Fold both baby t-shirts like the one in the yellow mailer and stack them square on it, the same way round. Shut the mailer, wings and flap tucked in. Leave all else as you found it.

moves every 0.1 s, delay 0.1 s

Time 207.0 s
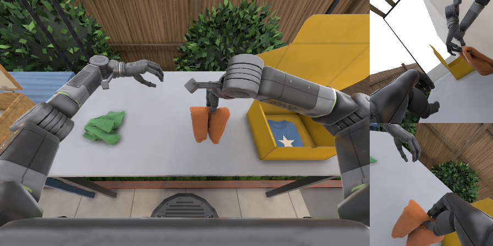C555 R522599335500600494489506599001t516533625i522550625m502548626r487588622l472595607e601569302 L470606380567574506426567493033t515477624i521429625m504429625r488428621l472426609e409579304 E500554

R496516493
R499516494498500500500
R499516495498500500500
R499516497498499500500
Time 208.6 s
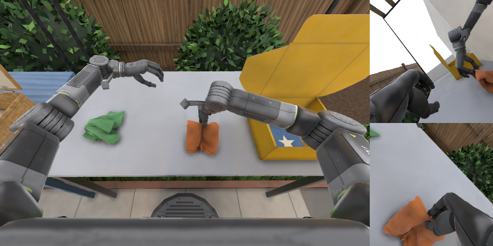C555 R520632342504596474487527595001t516533625i522550625m502548626r487588622l472595607e596582300 L470606380567574506426567493033t515477624i521429625m504429625r488428621l472426609e409579304 E500554

R501516519496500500500
R500515518496500500500
R500514518497500499500
R500513517497500499500
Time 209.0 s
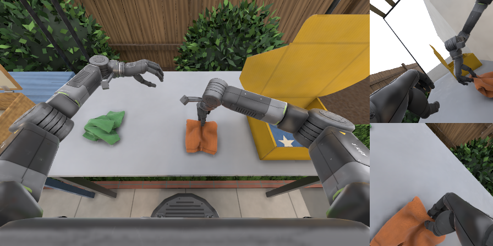C555 R520638349504595468486532594000t516533625i522550625m502548626r487588622l472595607e591582302 L470606380567574506426567493033t515477624i521429625m504429625r488428621l472426609e408579304 E500554

R500512517496500500500
R500511517495500500500
R501510516495500499500
R500508515495500499500
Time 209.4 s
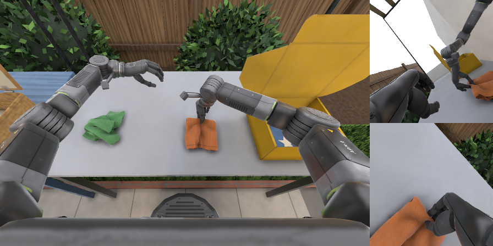C555 R520645357505592461487539591000t516533625i522550625m502548626r487588622l472595607e585583305 L470606380567574506426567493033t515477624i521429625m504429625r488428621l472426609e408579304 E500554

R500508514495500499500
R500507514496500500500
R501506513497500500500
R501503508498500499500
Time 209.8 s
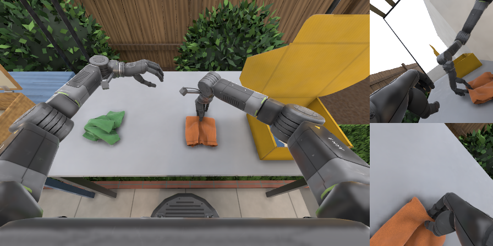C555 R520648363506589455487546588000t516533625i522550625m502548626r487588622l472595607e577583308 L470606380567574506426567493033t515477624i521429625m504429625r488428621l472426609e409579303 E500554

hold
hold
hold
hold
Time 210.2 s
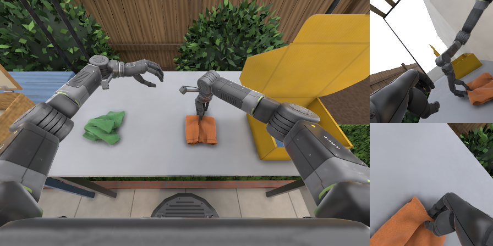C555 R520649364507588454487547587000t516533625i522550625m502548626r487588622l472595607e574583308 L470606380567574506426567493033t515477624i521429625m504429625r488428621l472426609e409579303 E500554

R501500499
R502500499
R502500499
hold
hold
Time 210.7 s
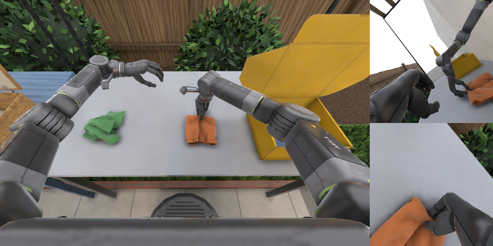C555 R520649364507588454487547587000t516533625i522550625m502548626r487587622l472595607e575583308 L470606380567574506426567493033t515477624i521429625m504429625r488428621l472426609e409579303 E500554

hold
R501499501502500501500t499502500i499505499m502512500r501469500l499472503 Lt500502500i500498500m500498500r500499500l500499500
R501499502505500501500t499497499i499518499m503519499r500472499l502473502
R501498502507500501500t499489499i498526496m504527498r500485499l501483500
R500498502507500501500t500484499i497527496m503518498r500507499l501502499 Ll500499500
R500498503507500501500t500489500i500513500m500509500r500510500
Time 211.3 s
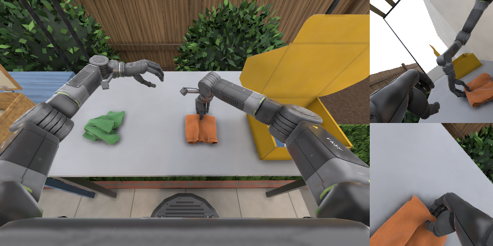C555 R520649365506591459487541590019t515531624i521564624m505565624r488562621l473569609e577584308 L470606380567574506426567493036t515479624i521427625m504427625r487427621l472426609e409579303 E500554

R500498502506500501500t500496501i501500503m499500502r500507500 L501499498500500501500
R501498502506500501500i501493503 L503501495499499503500
R501498502507500501500i501495501 L506503492499497504500
R500498502507500501500m499499500e507499498 L507504490498496505500
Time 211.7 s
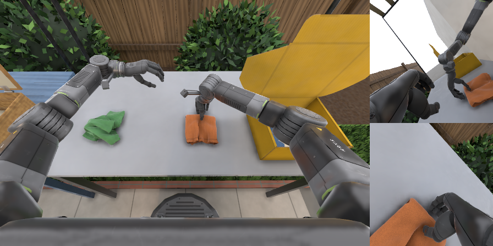C555 R520649367505595468486533594039t515520625i521575625m505573625r487572621l472575610e579584306 L470606379566575506425566493037t515479624i521427625m504427625r487427621l472425609e408579303 E500554

R500497502507500502500 L507504489498496505500
R501493502505499501500 L507505488498496506500
R501490500503498501500 L508506488498496506500
R502488500503498501500 L509505488498496506500
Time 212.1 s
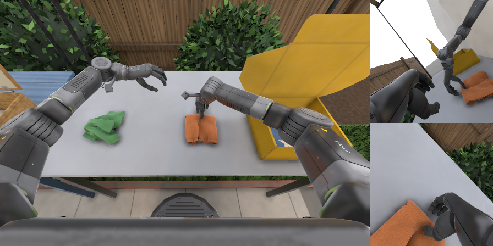C555 R520648369504597477485524596037t515521625i521573625m504573625r487573622l472575610e582584306 L473609375559580508421560486037t515479624i521427625m504427625r487427621l472425609e401580299 E500554

R502488500503497501500 L509505487498495506500
R502487499503497500500 L510506486498495507500
R502486499503497500500 L510507486497495507500
R503487499503496501500 L510507486497494508500
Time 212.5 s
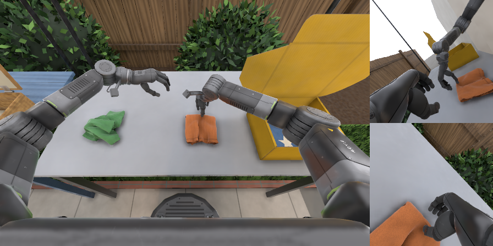C555 R520643369504598481481519596037t515521625i521573625m504573625r487573622l472575610e585583305 L476612370551586508417551479037t515479624i521427625m504427625r487427621l472425609e396579296 E500554

R503488498504496501500 L510507485497494508500
R503488497504493501500 L511507484497494508500
R505489497503491502500 L512508484497494508500e495484503
R507490495502488502500 L511508485498494508500
